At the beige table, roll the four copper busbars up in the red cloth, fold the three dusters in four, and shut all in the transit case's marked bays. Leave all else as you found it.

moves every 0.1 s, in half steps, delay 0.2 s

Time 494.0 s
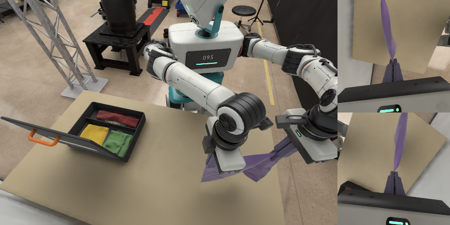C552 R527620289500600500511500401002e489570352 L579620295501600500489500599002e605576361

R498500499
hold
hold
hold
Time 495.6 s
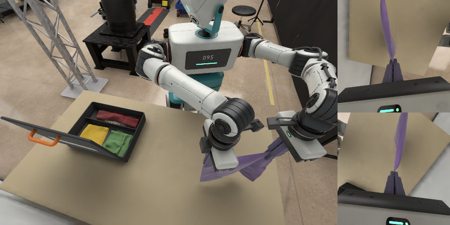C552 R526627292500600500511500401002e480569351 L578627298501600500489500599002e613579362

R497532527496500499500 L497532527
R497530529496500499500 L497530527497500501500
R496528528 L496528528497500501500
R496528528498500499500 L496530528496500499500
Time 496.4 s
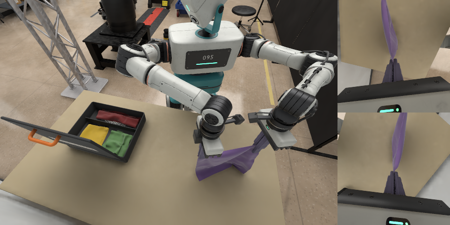C552 R525642305500600495511495401002e465567352 L577642311501600495489505599002e629584366

R496528531 L496526531
R496526531497500501500 L497526529497500501500
R496526531496500499500 L496526531496500499500
R495526530 L496528531e517502511
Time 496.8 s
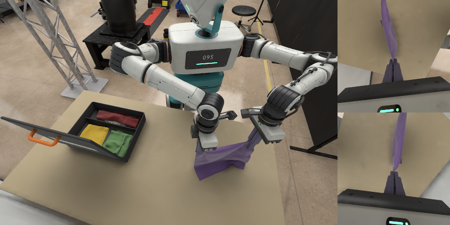C552 R524648312501600492511492401002e460566354 L576648317501600491489509599002e635587368

R495526530498500499500 L496528531498500499500e515502510
R496526531 L496526531497500501500
R496526531497500501500 L496526531
R496528531 L496528531497502501500
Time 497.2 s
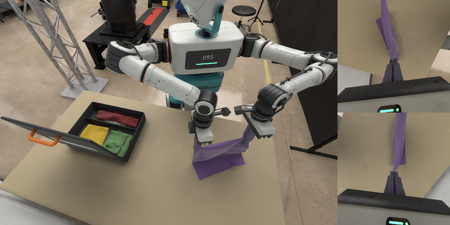C552 R523654319501599489510489401002e457566355 L576654324502599489489512599002e639588371

R496528531498500499500 L496528531
R496528531498500499500e496496502 L497526529498500499500
R496526531e501494503 L496526531
R495526533 L496526531
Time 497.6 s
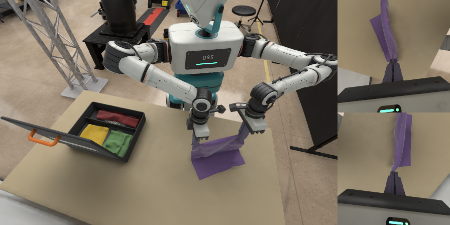C552 R523660326501599487510487401002e455566355 L575660331501599487489513599002e642591372

R496526531 L496526531
R496528531 L496526531
R495528533 L495528533
R495526533502498501500 L495526533502500501500
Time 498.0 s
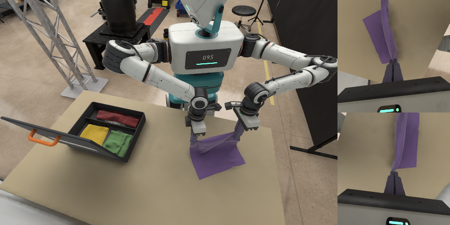C552 R522665332501599487510487401002e455566355 L574665337502599486489514598002e643593373

R496524531504498501500 L496524531504500501500
R497522527 L499522528
R497516522503500499500 L499518521
R497510515 L498510513502500501500
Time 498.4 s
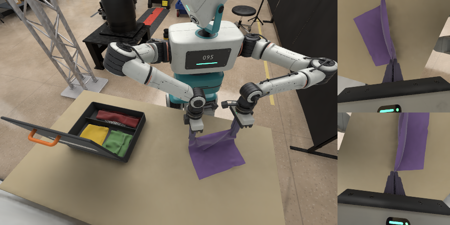C552 R521672340501599489511489401002e455567355 L573671345502599488489512599002e644596374

R499508509502500501500 L499506509
hold
hold
hold
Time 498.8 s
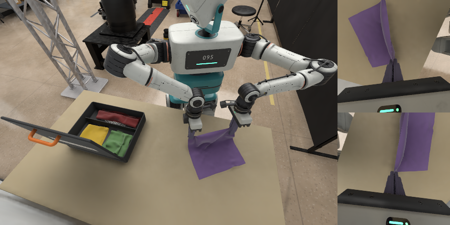C552 R521674343501599490511490401002e456568354 L573674348501599489489511599002e645598374

hold
R499498497
R502496494 L502500497503500499500
R502494489503496499500 L503500495504498501500
R503494485504494501500 L504500491504494501500
R504492479504494501500 L506500487506494502500
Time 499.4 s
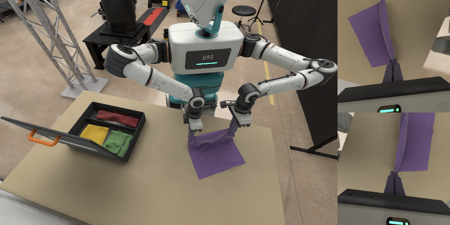C552 R521674342501600490511490401002e456569354 L573674348501600490489510599002e645598374

R506490476504492501500 L507500486509494501500
R508492474506492502500 L505500484509492501500
R507494471506494502500 L505500484509492501500
R507498471504494501500 L507500483508494503500e497496498
